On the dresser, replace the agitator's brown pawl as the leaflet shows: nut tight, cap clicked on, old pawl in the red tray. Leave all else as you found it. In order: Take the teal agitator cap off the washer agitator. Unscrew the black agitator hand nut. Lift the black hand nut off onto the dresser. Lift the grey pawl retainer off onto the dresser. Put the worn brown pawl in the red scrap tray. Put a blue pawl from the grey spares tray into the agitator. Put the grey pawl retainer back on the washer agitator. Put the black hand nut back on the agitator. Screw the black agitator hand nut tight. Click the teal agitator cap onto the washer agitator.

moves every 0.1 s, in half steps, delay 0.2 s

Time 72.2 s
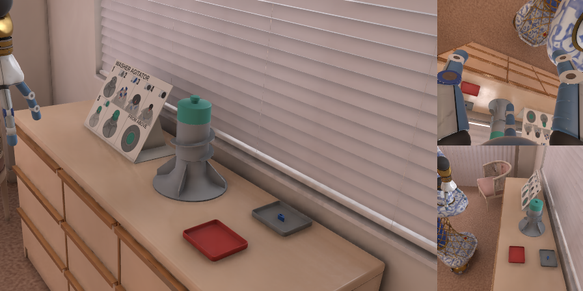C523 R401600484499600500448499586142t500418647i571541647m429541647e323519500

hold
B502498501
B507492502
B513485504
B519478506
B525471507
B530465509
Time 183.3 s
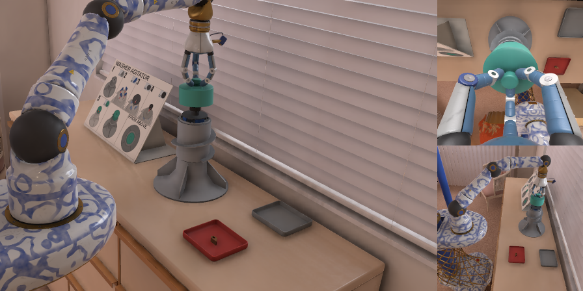C523 R495603601500600500516500401023t500480645i517509645m483510646e439553543

R500540500
R500546500
R500544500
R498534501
R498524501
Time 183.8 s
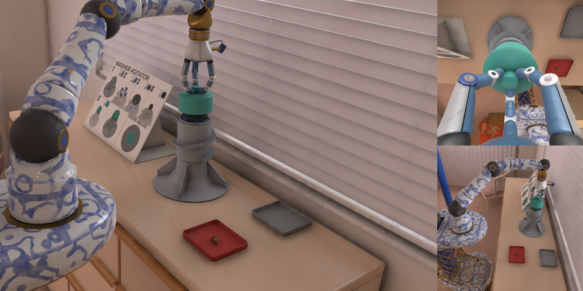C523 R495610601500600500516500401023t500480645i516509645m483510646e438553544

R500518500
R500514500
R500512500
R500516500
R500516500
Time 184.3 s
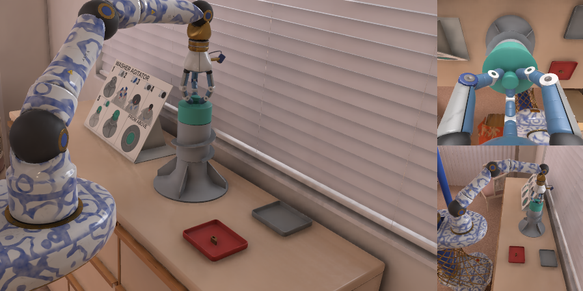C523 R495617601500600500516500401023t500480645i517509645m483510645e436554545

Ri471484479
R499506502
R499498502
R498494501
R498490501
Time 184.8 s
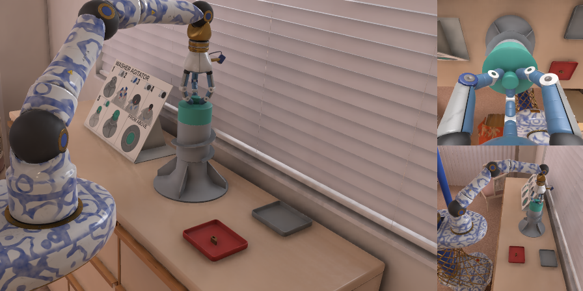C523 R495617601500600500516500401023t500480645i517509645m484510645e436554545

hold
hold
hold
R500496500500498500500t500512494i484491491m517490491
R500500500t500500499i499500500m501500500
Rt500499500i501500500m499500500
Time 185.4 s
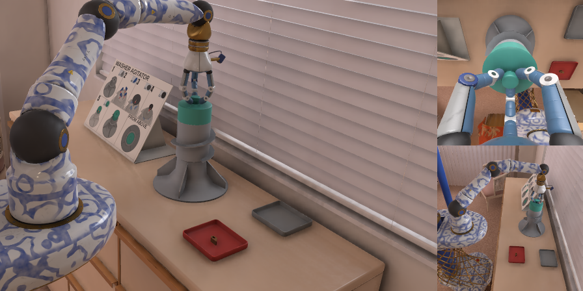C523 R494617602500600500516500401023t500480645i517509645m483511646e436554545

Rt500499500i501500500m499501500
Rt500499500i501500499m499501499
R499498498t500498500i502501500m498501500
R499486498t500490500i509505500m491504500
R499470498t500485500i513508500m487507500
R498448494500502500500t500486500i513508500m487507500
R495430489t500491500e499488490
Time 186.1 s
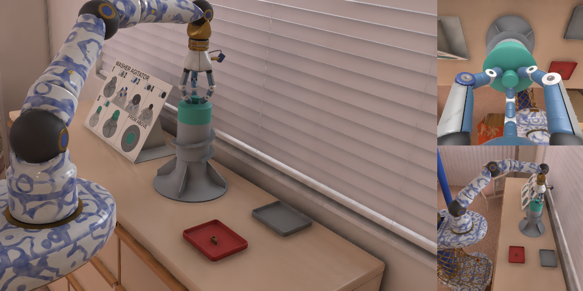C523 R494616602500600500517500401034t500475646i521512646m479513646e437553545

R485422477500500500500t500496501
R478426465
R476444457
R476464459
R481480470
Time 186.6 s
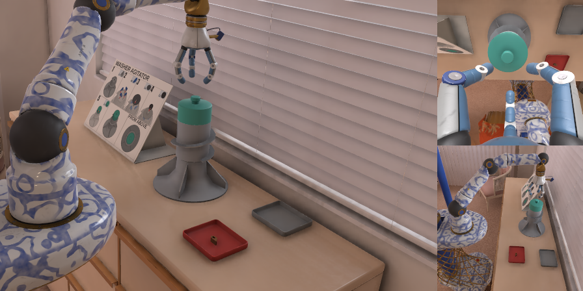C523 R492597597500600501516501401063t500460647i534519646m466520646e434547540

R489490482i500500501
R496496493
hold
hold
hold
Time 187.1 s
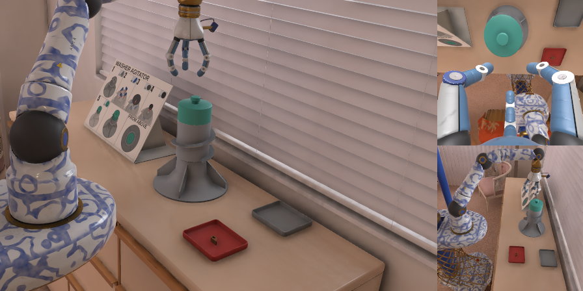C523 R487592590500600500517500401064t500460647i535520647m466520646e429540534

hold
hold
hold
hold
hold
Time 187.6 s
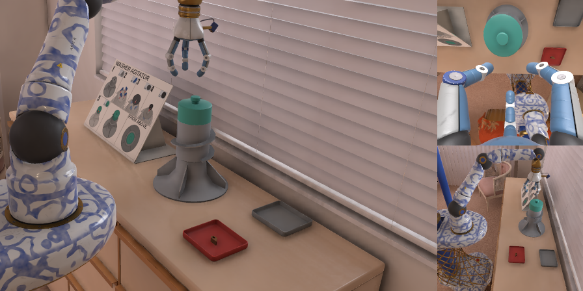C523 R487592590500600500517500401063t500460647i534520647m466520646e429540534

hold
hold
hold
hold
hold
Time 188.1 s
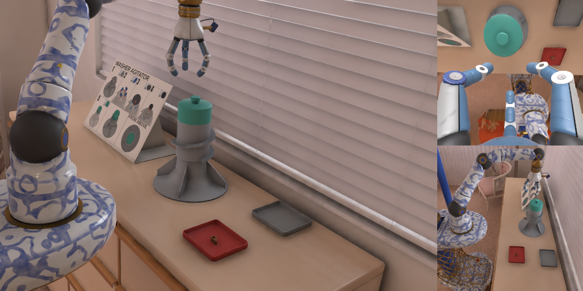C523 R487592590500600500517500401063t500460647i534520647m466520646e429540534

done
